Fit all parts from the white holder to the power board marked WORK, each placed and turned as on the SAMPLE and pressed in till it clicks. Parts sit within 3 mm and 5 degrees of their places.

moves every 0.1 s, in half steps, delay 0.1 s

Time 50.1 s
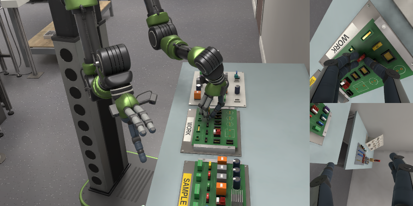C533 R487632408537541416516409462126t500425646i512574647m488574647e443646511 L541686511478597490582524551012t500515645i512485646m488487646e501634585

L496464501499502492500
L487464502499506486500
L478472500498508479500
L467482500498508479500
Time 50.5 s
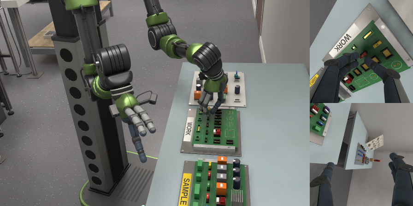C533 R487632408537541416516409462126t500425646i512574647m488574647e443646511 L540680510483598489584520550012t500515645i512486646m488486646e498635586

L473492501499506486500
L486496501
hold
hold
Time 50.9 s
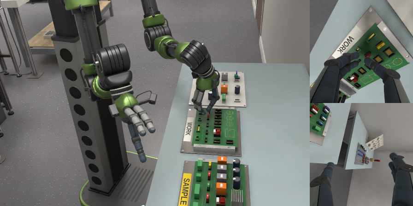C533 R486632408537541416516409462126t500425646i512574647m488574647e443646511 L536679510491599489587513547012t500515645i512486646m488486646e495636588

L497504504
L497510504
L497514506
L501514504
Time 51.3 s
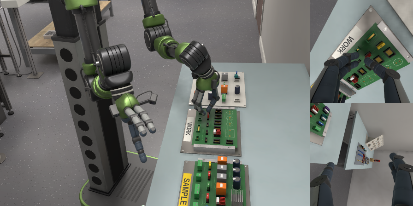C533 R487632408537541416516409462126t500425646i512574647m488574647e443646511 L536680510491599489587513547012t500515645i512486646m488486646e495636588

L503514505
L505512505
L505514507t500502501
L505516507t500504502
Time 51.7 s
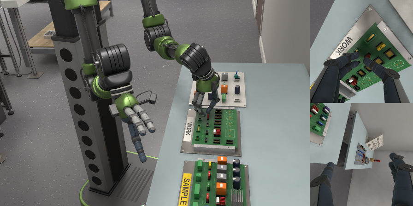C533 R486632408537541416516409462126t500425646i512574647m488574647e443646511 L537682511491599489587513547009t500512644i512486646m488486646e495636588

L505516507t500506503
L503518507t500507504
Lt500508504
Lt500510505
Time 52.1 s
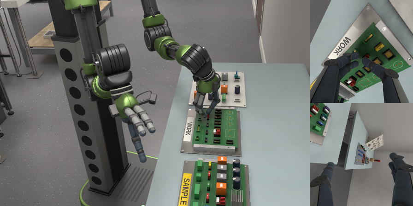C533 R486632408537541416516409462126t500425646i512574647m488574647e443646511 L538683511491599489587513547006t500509643i512486646m488486646e496637589

Lt500512505
L499512504t500514505
Lt500515505
Lt500516505
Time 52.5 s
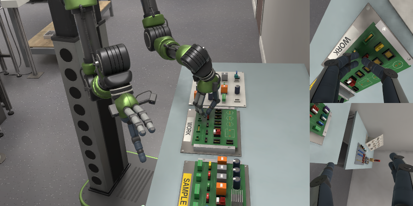C533 R486632408537541416516409462126t500425646i512574647m488574647e443646511 L538683511491599489587513547006t500509643i512486646m488486646e496637589

Lt500517506
L499512504t500518506
L496504501t500519506
L492496499t500520506
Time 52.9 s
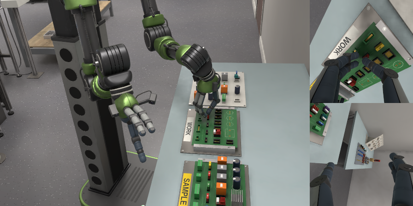C533 R486632408537541416516409462126t500425646i512574647m488574647e443646511 L537683511491599489587513547007t500510644i512486646m488486646e496637588

L492486499t500519505
L492482501
L494484501
Lt500491497
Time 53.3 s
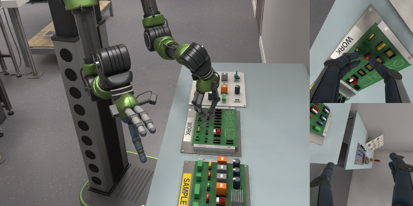C533 R487632408537541416516409462126t500425646i512574647m488574647e443646511 L536681510491599489587513547026t500529649i512486646m488486646e495636588

Lt500487496
Lt500488496
Lt500494498
L501498506
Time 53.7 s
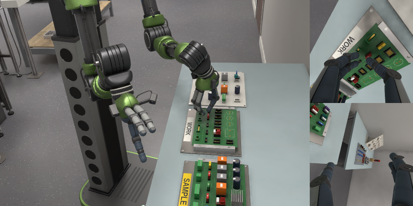C533 R487632408537541416516409462126t500425646i512574647m488574647e443646511 L536679510491599489587513547015t500518646i512486646m488486646e495636588

L510492524
L521486549t500499500
L536484582
L547488608
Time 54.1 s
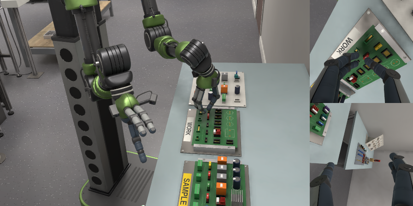C533 R487632408537541416516409462126t500425646i512574647m488574647e443646511 L538678515491599489587513547012t500515645i512486646m488486646e495638592

L554494624500500502500
L557496629502502502500
L557498629
L557496629
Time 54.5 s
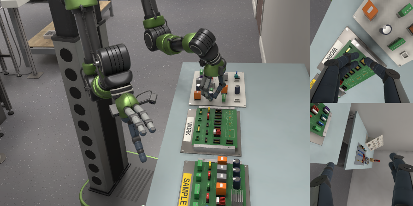C533 R487632408537541416516409462126t500425646i512574647m488574647e443646511 L548677535489599489587515546012t500515645i512486646m488486646e495643605

L557498629502500502500
L556498628
L556502628
L554512624
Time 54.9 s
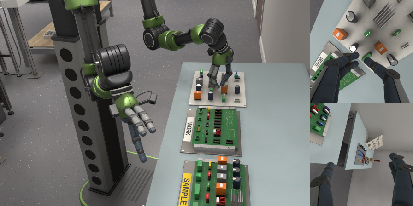C533 R487632408537541416516409462126t500425646i512574647m488574647e443646511 L557677554488599489587516546012t500515645i512486646m488486646e494645613

L544530602502500500500
L531546573
L517544540
L505530517
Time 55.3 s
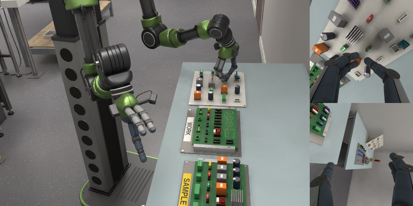C533 R487632408537541416516409462126t500425646i512574647m488574647e443646511 L566681572487599490587516546012t500515645i512486646m488486646e492647620

L499514506
hold
hold
hold
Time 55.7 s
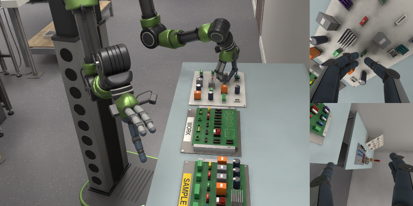C533 R487632408537541416516409462126t500425646i512574647m488574647e443646511 L566685574487599490587516546012t500515645i512486646m488486646e490647622

L500510500
L500520500
L500524502
L500520502
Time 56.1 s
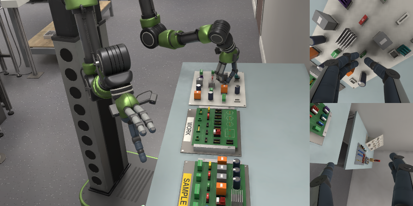C533 R487632408537541416516409462126t500425646i512574647m488574647e443646511 L567688574488599490587516546012t500515645i512486646m488486646e490647622

L500514502
L498510502
hold
hold
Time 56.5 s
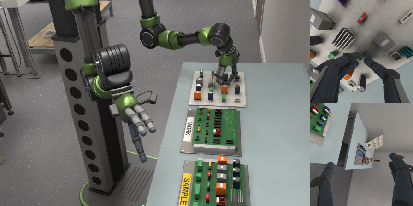C533 R487632408537541416516409462126t500425646i512574647m488574647e443646511 L567690574488599490587516546012t500515645i512486646m488486646e490647622

hold
Lt500496500i500504500m500505500
hold
Lt500496500i500504500m500505500
Lt500496500i500504500m500505500
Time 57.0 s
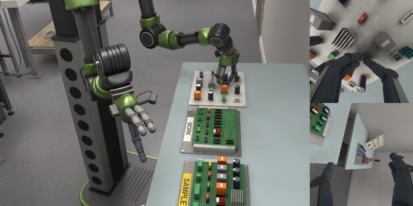C533 R487632408537541416516409462126t500425646i512574647m488574647e443646511 L566690574488599490587516546004t500511645i512490646m488491647e490647622

Lt500496500i500504500m500505500
Lt500495500i500505500
Lt500499499i500501499m500501499
Lt500498498i500502498m500501499
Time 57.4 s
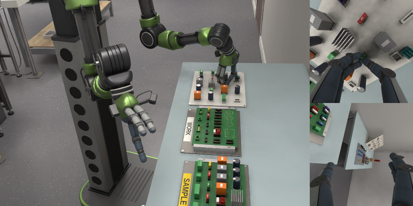C533 R487632408537541416516409462126t500425646i512574647m488574647e443646511 L566690574488599490587516546000t500509646i512491647m488495646e490647622

L500496502t500496498i500505498m500502499
L500490502t500496499
L500480502m500502500
L500470502
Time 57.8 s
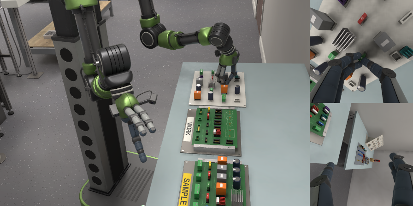C533 R487632408537541416516409462126t500425646i512574647m488574647e443646511 L567689574488599490587516546000t500508645i512492647m488496646e490647622

L496458491
L489444473
L478442443
L465456412
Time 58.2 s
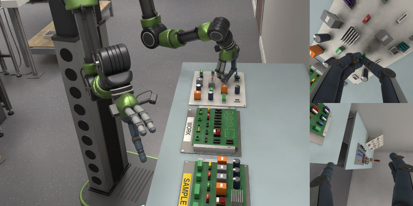C533 R487632408537541416516409462126t500425646i512574647m488574647e443646511 L565680570488599490587515546000t500508645i512492647m488497646e492646620

L457474390
L453486379
L454492377500498502500
L454496377
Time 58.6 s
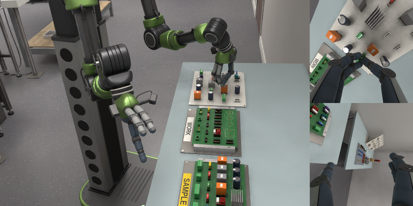C533 R487632408537541416516409462126t500425646i512574647m488574647e443646511 L558677553488599490587515546000t500508645i512492647m488497646e495645613

L454496377500498500500
L454496377
L454496377
L454496377
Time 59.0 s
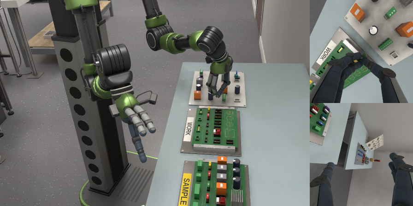C533 R487632408537541416516409462126t500425646i512574647m488574647e443646511 L549677528488599491587515547000t500508645i512492647m488497646e498640597

L453498379
L453500379500498500500
L457508392
L465520412
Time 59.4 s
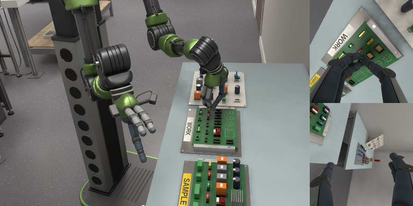C533 R487632408537541416516409462126t500425646i512574647m488574647e443646511 L541677507488599492586514548000t500508645i512492647m488497646e499632582

L478526443
L489524472
L495514493
L498506502
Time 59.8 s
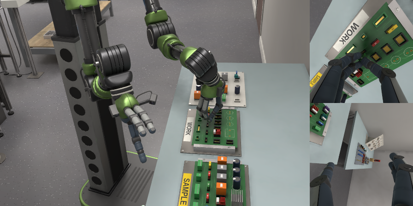C533 R487632408537541416516409462126t500425646i512574647m488574647e443646511 L539681499488599492586514548000t500508645i512492647m488497646e499629577

hold
hold
hold
L502504502500498512500t500494498i500508497m500503499
L503508505500496520500t500489496i500512495m500507497
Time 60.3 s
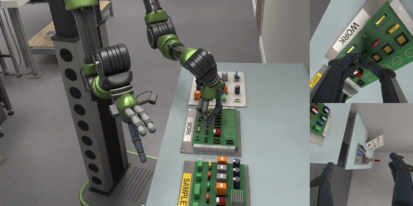C533 R487632408537541416516409462126t500425646i512574647m488574647e443646511 L538682499488599491586515548000t500508645i512492647m488497646e499629577

L505508505501496518500t500486493i500514493m500509495
L501506504500496510500
L500504502t500488494i500515493m500508496
hold
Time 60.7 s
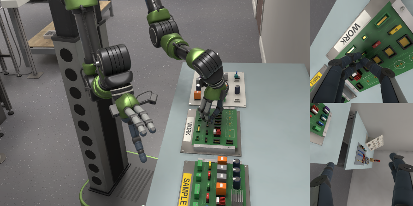C533 R487632408537541416516409462126t500425646i512574647m488574647e443646511 L539683500479597491583523550000t500506644i512492647m488499645e502627575

hold
hold
hold
L499502504501500504500
L499504504503500507500
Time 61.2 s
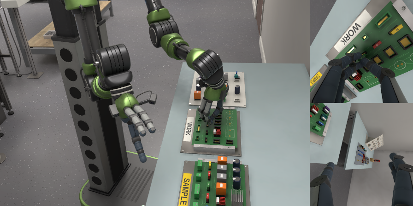C533 R487632408537541416516409462126t500425646i512574647m488574647e443646511 L539683499479597491583523551000t500506644i512492647m488499645e502627575

L499508504
L499512504
L497520506
L497522508
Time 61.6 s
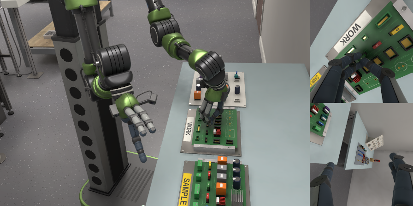C533 R487632408537541416516409462126t500425646i512574647m488574647e443646511 L539685500476597492582525551000t500505644i512493647m488499645e503626574

L497518508
L497516508
Lt500492497i500516493
hold
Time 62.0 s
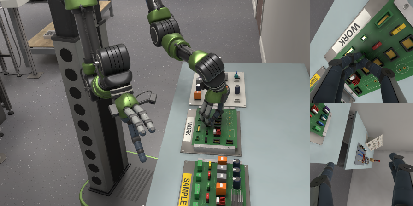C533 R486632408537541416516409462126t500425646i512574647m488574647e443646511 L539686500476597492582525551000t500504643i512493647m488499645e503626574

hold
L497506504
L498500502t500494498i500512495m500506498
L498498502t500498499i500504498m500502499
Lt500500499i500499500m500499500
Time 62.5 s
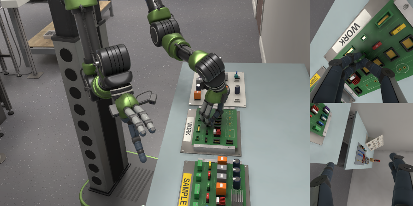C533 R487632408537541416516409462126t500425646i512574647m488574647e443646511 L539686500476597492582525551000t500505644i512492647m488499645e503626574

Lt500502500i500498500m500498500
Lt500503500i500497500m500497500
Lt500504500i500496500m500496500
Lt500508501i500495500m500491501
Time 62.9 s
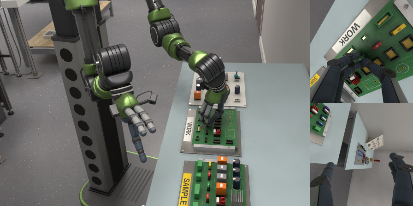C533 R487632408537541416516409462126t500425646i512574647m488574647e443646511 L539686500476597493582525551000t500508644i512489647m488496645e503626574

Lt500508501i500497499m500491501
Lt500504501
hold
L500496502
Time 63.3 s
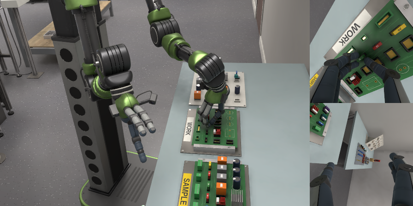C533 R487632408537541416516409462126t500425646i512574647m488574647e443646511 L539686500476597493582525551011t500515645i512486646m488488646e503626574

L499486504m500499500
L497474504
L493464503498502491500
L487462502497504483500t500501500
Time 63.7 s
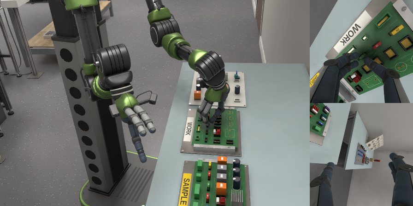C533 R487632408537541416516409462126t500425646i512574647m488574647e443646511 L539684500476597492582525551011t500514645i512486646m488487646e503626574

L477470502494508477500
L469482500495508475500
L473492501495506481500
L484496501
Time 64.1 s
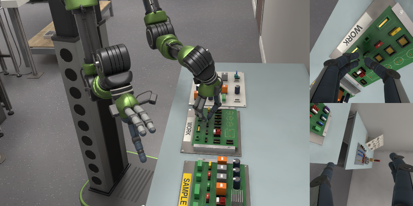C533 R487632408537541416516409462126t500425646i512574647m488574647e443646511 L535679499489599490587515547012t500515645i512486646m488486646e498630578

hold
hold
hold
L498506502
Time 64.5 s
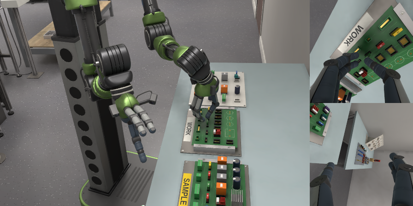C533 R487632408537541416516409462126t500425646i512574647m488574647e443646511 L534679499491599489588513546012t500515645i512486646m488486646e496631579

L496510501
L498516502
L503516505
L507514507
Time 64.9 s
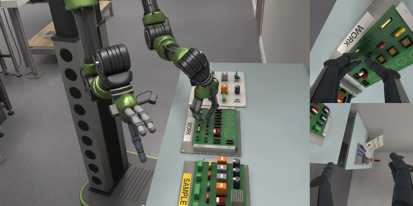C533 R487632408537541416516409462126t500425646i512574647m488574647e443646511 L534681499491599490588513546012t500515645i512486646m488486646e496631579

L506514509t500501501
L507514507t500503502
L507516507t500505503
L505518507t500507504i500500501
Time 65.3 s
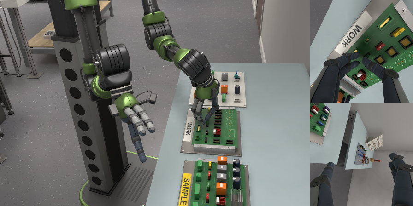C533 R486632408537541416516409462126t500425646i512574647m488574647e443646511 L535682500491599489588513546006t500509643i512486646m488486646e496631579

L505518507t500510504
Lt500512505
Lt500513505
L501512506t500515505
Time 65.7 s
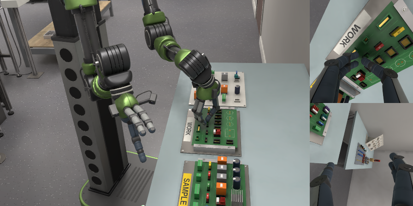C533 R486632408537541416516409462126t500425646i512574647m488574647e443646511 L536683500491599489588513546005t500508643i512486647m488486646e497631579

Lt500516506
Lt500517506
Lt500518506
Lt500519506
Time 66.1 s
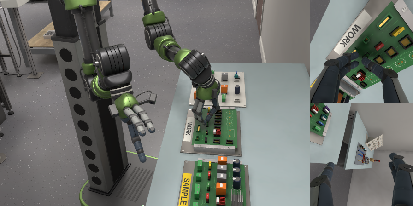C533 R486632408537541416516409462126t500425646i512574647m488574647e443646511 L536683500491599489588513546007t500509644i512486647m488486646e497631579

L501512506t500520506
L495504503t500521506
L492496501t500521506
L492488501t500519505
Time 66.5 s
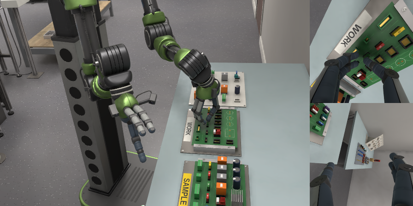C533 R486632408537541416516409462126t500425646i512574647m488574647e443646511 L535682500491599489588513546013t500515646i512486647m488486646e497631579

L493476503
L496444511500502500500t500500499
L497414528500504500500t500491496i500497499m500496500
L500412563502512500500t500489496
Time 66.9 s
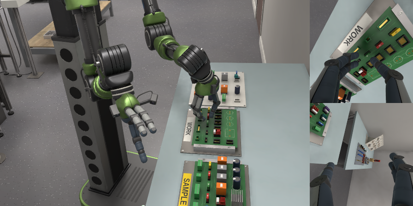C533 R487632408537541416516409462126t500425646i512574647m488574647e443646511 L535674501491599490588513545024t500526648i512485647m488486646e496631579

L504430596504516501500i500497500
L510460622504522499500
L511484636504524499500
L510500642506526499500
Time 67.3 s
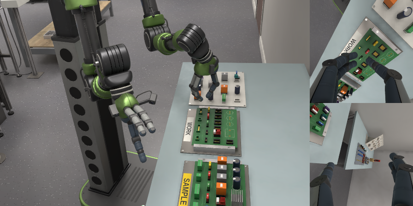C533 R487632408537541416516409462126t500425646i512574647m488574647e443646511 L536665519491599492593511535020t500519646i512483647m488483646e494639592

L510504642506526499500
L510504642507524497500
L510504642507524497500
L510504642507524497500
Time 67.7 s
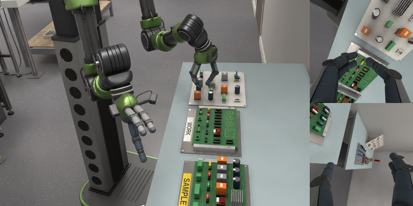C533 R487632408537541416516409462126t500425646i512574647m488574647e443646511 L538666543491600497597510521020t500519646i512483647m488483646e489645611

L510504642506526499500
L508504642506526499500
L508504642506526499500
L509504640507524497500
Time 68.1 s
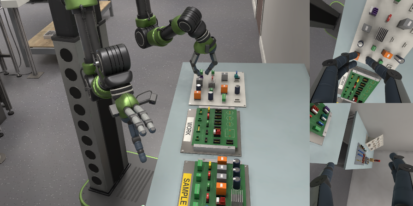C533 R487632408537541416516409462126t500425646i512574647m488574647e443646511 L540667568491600501599509506020t500519646i512483647m488483646e481648628

L509504640505524497500
L511506640505524497500
L509512638505524497500
L508534630507524497500
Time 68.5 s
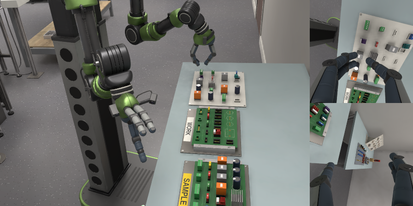C533 R487632408537541416516409462126t500425646i512574647m488574647e443646511 L543668592493600505599508492020t500519646i512483647m488483646e467647639

L505558613505520497500
L503578580504514499500
L501582547
L500564520
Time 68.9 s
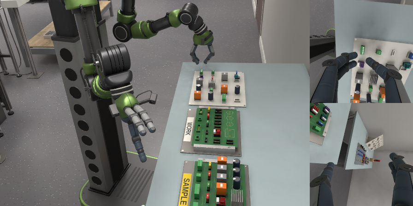C533 R487632408537541416516409462126t500425646i512574647m488574647e443646511 L544679607494600508598508482020t500519646i512483647m488482646e454644641

L501538508500502498500
L500516502
hold
hold
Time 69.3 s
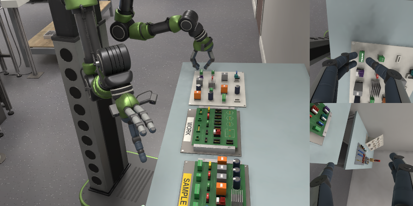C533 R487632408537541416516409462126t500425646i512574647m488574647e443646511 L544684608494600508598507482020t500519646i512483647m488482646e453643642

L498500502
hold
L498502502
L498510502
L498518502500498500500
L498522502
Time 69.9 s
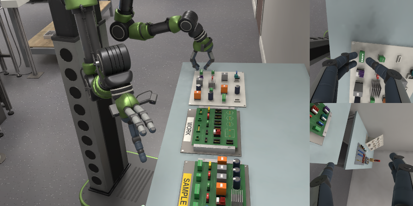C533 R487632408537541416516409462126t500425646i512574647m488574647e443646511 L544685608494600508598507482020t500519646i512483647m488482646e452643642

L498520502
L498516502
hold
L500504502
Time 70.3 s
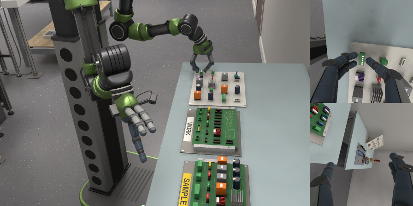C533 R487632408537541416516409462126t500425646i512574647m488574647e443646511 L544689608494600508598507482020t500519646i512483647m488482646e452643642

hold
Lt500495500i500505500m500504500
hold
Lt500495500i500505500m500504500
